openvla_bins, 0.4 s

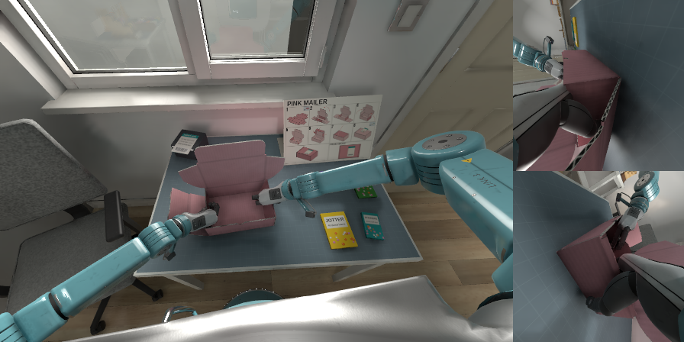R 38 107 710, -8 19 98, -98 13 -11, 25, tips 16 30 123, 21 70 125, 4 69 125. L -173 138 683, -12 -20 97, -99 12 -9, 0, tips 14 -39 124, 21 -51 125, 2 -51 125. Base. Camera 653, 0 -60 -80

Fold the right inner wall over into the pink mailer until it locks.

130 128 128 128 128 128 19 128 132 127 127 124 127 128 126 128 128 128 128 128 128 128 0 128 128 128 128 128 128 128 128 128 128 128 128
